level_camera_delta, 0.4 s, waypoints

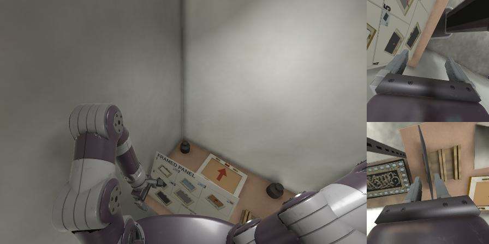R 441 708 89, -14 96 -23, -84 0 54, 34. L -163 711 229, 15 98 -10, -27 -6 -96, 94. Base. Camera 911, 0 69 73, 100 0 0

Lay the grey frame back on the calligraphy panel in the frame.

R495544489500500499500 L500500500500500500500 B500500500
